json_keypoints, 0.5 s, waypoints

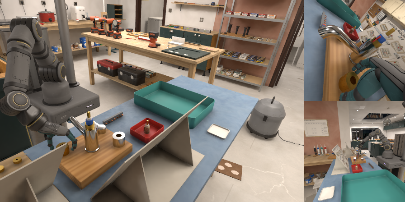R 436 -190 68, 0 0 -100, 71 70 0, 59, tips 13 4 104, 20 76 106, 6 75 106. Base. Camera 991 -430 560, -52 72 -47, 79 61 6
{"arm": {"points": [436.1, -189.7, 187.7, 407.4, -217.6, 67.9, 463.9, -162.0, 67.6], "thumb": [12.8, 3.5, 104.2], "index": [19.9, 75.7, 105.7], "middle": [5.7, 75.1, 105.6]}, "base": [0.0, 0.0, 0.000]}

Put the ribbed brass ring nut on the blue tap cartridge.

{"arm": {"points": [435.5, -191.0, 183.9, 410.1, -215.7, 63.7, 461.5, -165.1, 64.1], "thumb": [12.8, 10.5, 105.2], "index": [19.9, 71.7, 105.7], "middle": [5.7, 69.6, 105.6]}, "base": [-0.1, -0.6, 0.000]}
